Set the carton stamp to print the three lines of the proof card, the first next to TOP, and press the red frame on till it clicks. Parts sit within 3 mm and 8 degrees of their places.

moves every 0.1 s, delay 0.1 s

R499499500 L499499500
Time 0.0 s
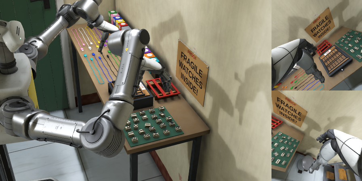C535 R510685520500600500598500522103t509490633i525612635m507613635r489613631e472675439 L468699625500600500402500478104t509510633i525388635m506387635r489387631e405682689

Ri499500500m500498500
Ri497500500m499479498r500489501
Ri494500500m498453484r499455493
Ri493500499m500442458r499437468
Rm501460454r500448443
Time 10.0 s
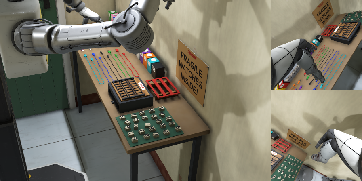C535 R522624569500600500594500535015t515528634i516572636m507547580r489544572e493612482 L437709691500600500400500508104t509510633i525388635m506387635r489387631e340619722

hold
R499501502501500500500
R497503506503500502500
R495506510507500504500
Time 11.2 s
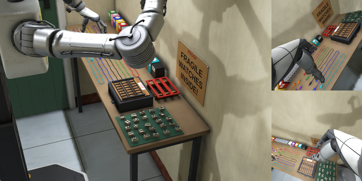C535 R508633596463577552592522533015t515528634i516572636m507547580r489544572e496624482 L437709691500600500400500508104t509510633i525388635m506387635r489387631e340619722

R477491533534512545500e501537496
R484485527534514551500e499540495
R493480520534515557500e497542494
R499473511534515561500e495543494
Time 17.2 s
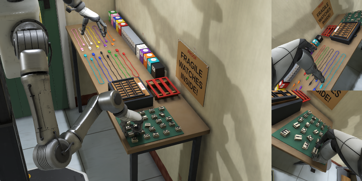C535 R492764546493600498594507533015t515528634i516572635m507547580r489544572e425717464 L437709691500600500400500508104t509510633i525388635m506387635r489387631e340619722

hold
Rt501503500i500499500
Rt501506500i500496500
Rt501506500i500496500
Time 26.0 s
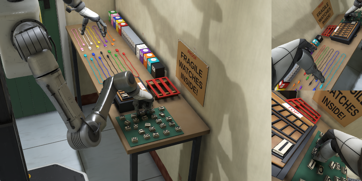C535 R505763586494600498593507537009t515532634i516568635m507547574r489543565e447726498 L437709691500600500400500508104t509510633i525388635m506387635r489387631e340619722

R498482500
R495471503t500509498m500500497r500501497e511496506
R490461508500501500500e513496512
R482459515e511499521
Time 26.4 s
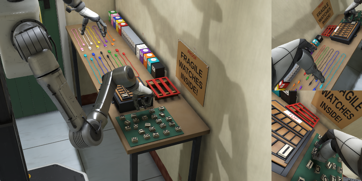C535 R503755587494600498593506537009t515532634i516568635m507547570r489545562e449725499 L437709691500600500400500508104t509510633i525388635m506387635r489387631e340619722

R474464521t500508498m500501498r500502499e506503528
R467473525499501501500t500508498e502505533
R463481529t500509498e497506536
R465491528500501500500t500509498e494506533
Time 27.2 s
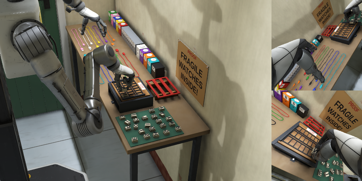C535 R482741605494600498594507534010t515532634i516568635m507548568r489547560e448729519 L437709691500600500400500508104t509510633i525388635m506387635r489387631e340619722

Rt500509497
Rt500509497
Rt500508498
Rt500508498
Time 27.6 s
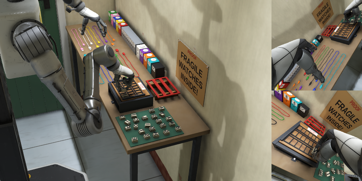C535 R481742605493600498594507534010t516532634i516568635m507548568r489547560e448729520 L437709691500600500400500508104t509510633i525388635m506387635r489387631e340619722

R500503499t500508498
R501510499500500501500t500509498
R501514498t500509498
R500514498500500501500t500509498
R499510499t500509498
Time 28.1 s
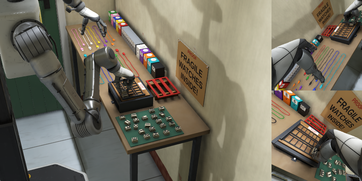C535 R482745605492600497594508534010t516532634i516568635m507548568r489547560e447729519 L437709691500600500400500508104t509510633i525388635m506387635r489387631e340619722

Rt500509498
Rt500509498
Rt500509497
Rt500509497
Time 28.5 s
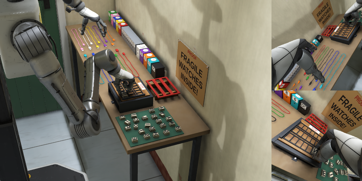C535 R482748605492600497594509534010t515532634i516568635m507548568r489547560e446730518 L437709691500600500400500508104t509510633i525388635m506387635r489387631e340619722

Rt500509498
Rt500509498i501493498
Rt500505499i500496499
Rt500500499i500500501
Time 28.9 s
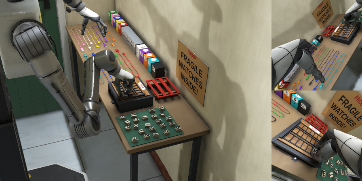C535 R482748605492600497594509534010t515532634i516568635m507548568r489547560e446730518 L437709691500600500400500508104t509510633i525388635m506387635r489387631e340619722

R500500499t500499500i500501500
hold
Rt500499500i500502500
Ri500503500
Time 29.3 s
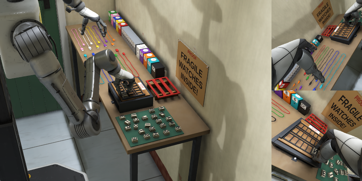C535 R482748605492600497594509534012t515529634i517568635m507548568r489547560e446730518 L437709691500600500400500508104t509510633i525388635m506387635r489387631e340619722

Ri500504500
hold
Ri499505501
R500500499
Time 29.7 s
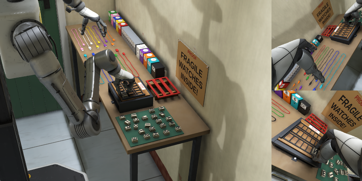C535 R482748605492600497594509534013t515529634i517568634m507548568r489547560e446730518 L437709691500600500400500508104t509510633i525388635m506387635r489387631e340619722

hold
R501499499i499506502
R501494499
R501486498i499507502
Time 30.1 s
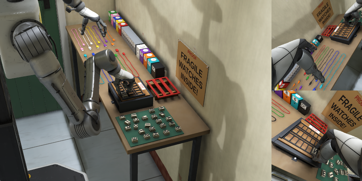C535 R482748605492600497593509534013t515529634i517569634m507548568r489547560e446730518 L437709691500600500400500508104t509510633i525388635m506387635r489387631e340619722

R504480491500501500500
R510477479500504500500i500501500m500499504r500499503e509495493
R514487468500506499500i501498499m500498507r500499506e505496481
R517506462500508499500m500498508r500499506e497499471
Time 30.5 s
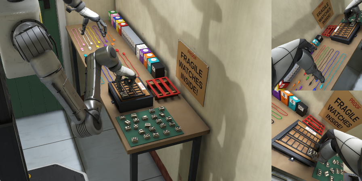C535 R484741602492600498594509532016t515529634i516575636m507548569r489546561e448729518 L437709691500600500400500508104t509510633i525388635m506387635r489387631e340619722

R518523461500508499500m499500507r500499506
R517531464500507499500r500498505
R514532470500506499500m500500502
R510530477500504499500m500501502r500499502
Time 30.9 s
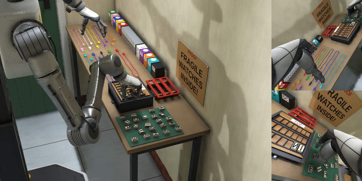C535 R492748587493600499597508522015t515529634i517573635m507546578r489544569e444729504 L437709691500600500400500508104t509510633i525388635m506387635r489387631e340619722

R507522485500502499500
R503512492m500501502
R501505497
hold
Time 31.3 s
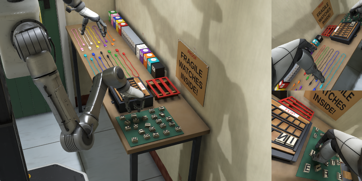C535 R495757580493600499598507519015t515529634i517573635m507547580r489543571e440729498 L437709691500600500400500508104t509510633i525388635m506387635r489387631e340619722

hold
hold
R498504498
R498510498500501500500
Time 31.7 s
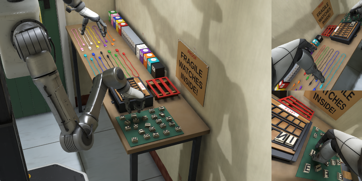C535 R495758580493600499598507519015t515529634i517573635m507547580r489543571e440729497 L437709691500600500400500508104t509510633i525388635m506387635r489387631e340619722

R498514498
R499514499e499500497
R500508499e501499497
hold
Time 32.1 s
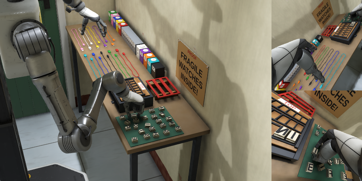C535 R494764580493600499598507518015t515529634i517573635m507547580r489543571e438729497 L437709691500600500400500508104t509510633i525388635m506387635r489387631e340619722

hold
R499500499i499500500
Ri499499500
Rt501504500i500496500
hold
Ri500495500
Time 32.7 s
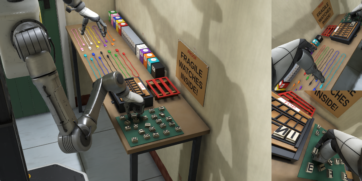C535 R495764580493600499598507518014t515530634i516572635m507547580r489543571e439729496 L437709691500600500400500508104t509510633i525388635m506387635r489387631e340619722

Rt500499500i500499500
Rt500504499i500495499m500500499r500500499
Rt500508498i501492497m500500496r500500497
Rt500508498i501492498
Rt500508498i501492498m500500497r500500497
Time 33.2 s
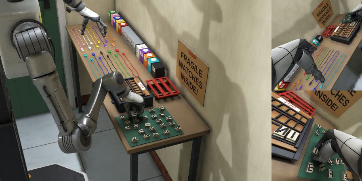C535 R495764580493600499598507518010t515532634i516569635m507547579r489543570e439729496 L437709691500600500400500508104t509510633i525388635m506387635r489387631e340619722

Rt500508498m500500497r500500497
R500498499t500508498i501493498m500500497r500500497
R500497499t500508498m500500497r500500497
R499495499t500508498m500500497r500501497
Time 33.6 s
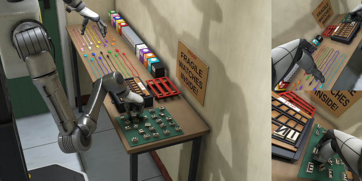C535 R495764580493600499598507518010t516532634i516568635m507548574r489543566e439729496 L437709691500600500400500508104t509510633i525388635m506387635r489387631e340619722

R499487500
R498477502t500508498m500500497r500501497
R495467509501498500500
R491462517500496500500t500508498m500500497r500501498
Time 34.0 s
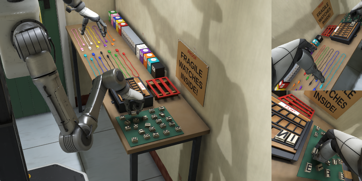C535 R494758581493600499598507518010t516532634i516568635m507548571r489545562e440729498 L437709691500600500400500508104t509510633i525388635m506387635r489387631e340619722

R487463527500494500500e519498529
R484469533500494501500t500508498m500501498r500502499e518498534
R481476537500493501500t500508498e514498538
R480481540500493500500t500508498e510499540
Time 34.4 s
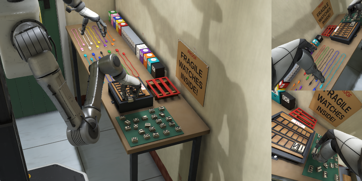C535 R490744591493600499597507525010t516532634i516568635m507548568r489546560e446729508 L437709691500600500400500508104t509510633i525388635m506387635r489387631e340619722

R479488542500494500500t500508498e506499540
R480495541500495500500t500508498e503499539
R482502535500496500500t500508498e500499531
R486507527t500508498e497500521
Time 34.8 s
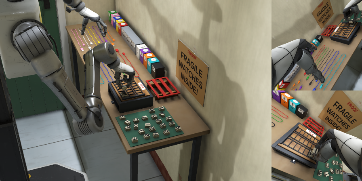C535 R482739606493600498595507532010t516532634i516568635m507549568r489547560e449728524 L437709691500600500400500508104t509510633i525388635m506387635r489387631e340619722

R492507514t500508498
R497505504t500508498
Rt500508498
Rt500508498
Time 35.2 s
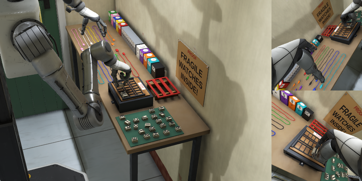C535 R478742616494600497594507534010t516532634i516568635m507549568r489547560e447728529 L437709691500600500400500508104t509510633i525388635m506387635r489387631e340619722

Rt500508498
Rt500508498
R499501499t500508498
R499506499t500508498
R499512499500501501500t500508498
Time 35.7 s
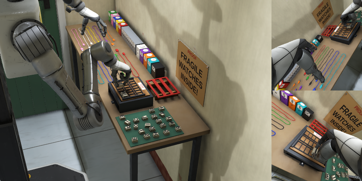C535 R478742616493600497594507534010t516532634i516568635m507549568r489547560e447729529 L437709691500600500400500508104t509510633i525388635m506387635r489387631e340619722

R500514499t500508498
R500512499t500508498
Rt500508498
R499502499t500509498
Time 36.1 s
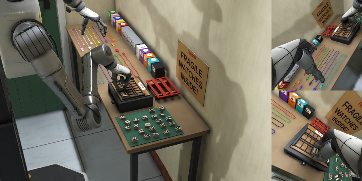C535 R478748616493600497594508534010t516532634i516568635m507549568r489547560e446729528 L437709691500600500400500508104t509510633i525388635m506387635r489387631e340619722

Rt500509498
Rt500509498
Rt500507499i501495499
Rt500502500i500498500
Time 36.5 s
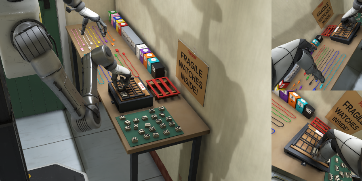C535 R478748616493600497594508534010t515532634i516568635m507549568r489547560e445729528 L437709691500600500400500508104t509510633i525388635m506387635r489387631e340619722

R500500499t500500499i500501500
Rt500500499
Rt500500499i500502500
Rt500499500
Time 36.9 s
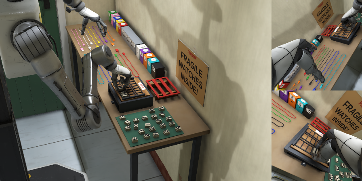C535 R478748616493600497594508534012t515530634i517568635m507549568r489547560e445729528 L437709691500600500400500508104t509510633i525388635m506387635r489387631e340619722

Rt500498500i500504500
hold
Ri500505501
hold
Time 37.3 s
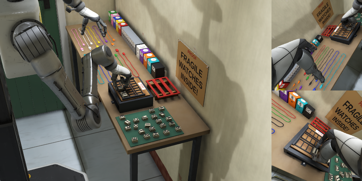C535 R478748616493600497594508534014t515528634i517569634m507549568r489547560e445729528 L437709691500600500400500508104t509510633i525388635m506387635r489387631e340619722

Ri499505501
R501499499i499506501
R501498499
R501491498i499506501
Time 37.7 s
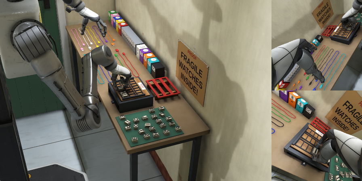C535 R478748616493600497594508534015t515528634i517570634m507549568r489547560e445729528 L437709691500600500400500508104t509510633i525388635m506387635r489387631e340619722

R503483494i499506501
R511476481500499500500m500500501e518492489
R519475467500498500500i500499500m500499506r500498505e524490474
R526483457500498500500m500498508e520491463
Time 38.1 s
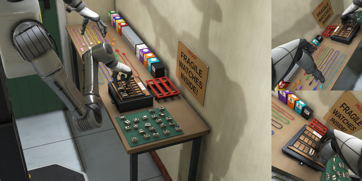C535 R480742613493600497594508534018t515528634i516576635m507549568r489547560e448728527 L437709691500600500400500508104t509510633i525388635m506387635r489387631e341619722

R529494452500498500500m499498508r500499506
R529503452500497500500m499500502r500499506
R528507453m500500502r500499505
R528512453500498499500m500500502r500499504
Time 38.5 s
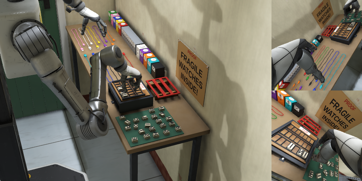C535 R491739595493600498592508537016t515528634i516575635m507546576r489545567e454725509 L437709691500600500400500508104t509510633i525388635m506387635r489387631e340619722

R528514453500498499500e498488451
R528516454500497499500m500500502
R527518455m500501502
R527521455500498500500
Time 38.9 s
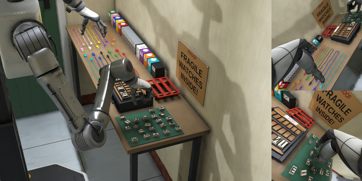C535 R503744576493600497591507541016t515528634i516575635m507546578r489544571e452721489 L437709691500600500400500508104t509510633i525388635m506387635r489387631e340619722

R525523457m500501502
R521522464500499499500
R515520473500499499500
R509513485
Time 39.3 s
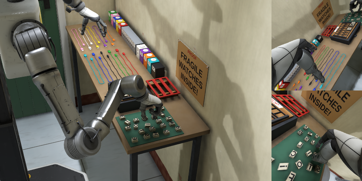C535 R514754559493600497590508543016t515528634i516575635m507547580r489544571e449716475 L437709691500600500400500508104t509510633i525388635m506387635r489387631e340619722

R503508494
hold
hold
hold
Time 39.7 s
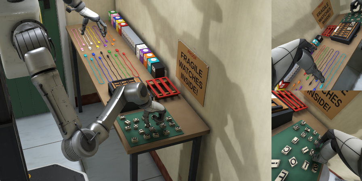C535 R516758556493600497590507543017t515528634i516575635m507547580r489544571e447715473 L437709691500600500400500508104t509510633i525388635m506387635r489387631e340619722

hold
R499505499
R498510499
R498514499
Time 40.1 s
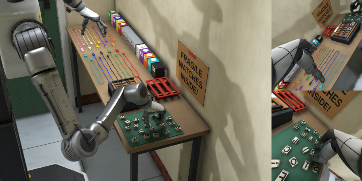C535 R516759556494600497590507543017t515528634i516575635m507547580r489544571e447715473 L437709691500600500400500508104t509510633i525388635m506387635r489387631e340619722

R499513499
R500509499
R500503499501500500500
hold
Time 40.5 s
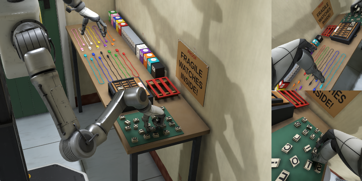C535 R516763556494600497590507543017t515528634i516575635m507547580r489544571e445717474 L437709691500600500400500508104t509510633i525388635m506387635r489387631e340619722

hold
R499500499i500499500
Rt500503500i500496500
hold
Rt500503501i500495500
